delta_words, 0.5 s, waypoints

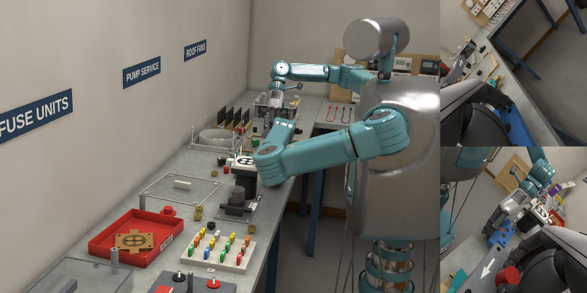R 233 544 1891, 1 100 0, -27 0 -96, 19, tips 15 30 124, 23 64 125, 6 64 125. L 250 656 1682, -6 100 3, -26 1 -97, 96, tips 16 9 124, 21 -101 125, 4 -101 125. Base. Camera 699, 1 32 95, 100 -4 0

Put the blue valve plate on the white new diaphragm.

R up 1 tipaway 0 close 14t501514496i499491497m500494498 L down 28 near 1 tipaway 0 close 14t499474503i500518503m500508500 B500500500
